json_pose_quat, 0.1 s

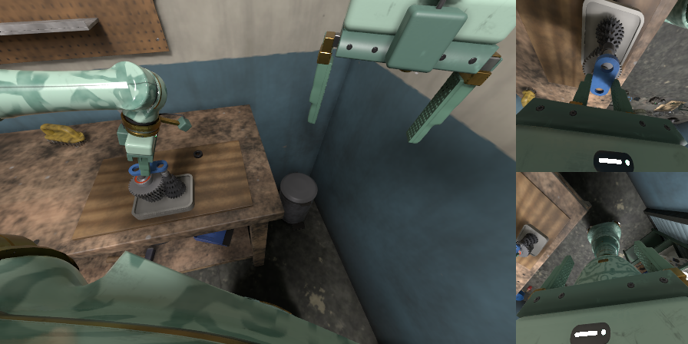R 346 -38 399, 0 0 -100, 0 -100 0, 110. L 330 397 172, -17 30 -94, -86 -50 -1, 35. Base. Camera 119 24 543, 59 20 -78, 32 -95 0
{"right": {"position": [0.346, -0.038, 0.399], "rotation": [0.000, 1.000, 0.000, -0.001], "gripper": 0.110}, "left": {"position": [0.330, 0.397, 0.172], "rotation": [0.091, -0.854, 0.490, 0.150], "gripper": 0.035}, "base": [0.000, 0.000, 0.000]}

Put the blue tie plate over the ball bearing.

{"left": {"position": [0.330, 0.396, 0.165], "rotation": [0.090, -0.854, 0.490, 0.150], "gripper": 0.020}}
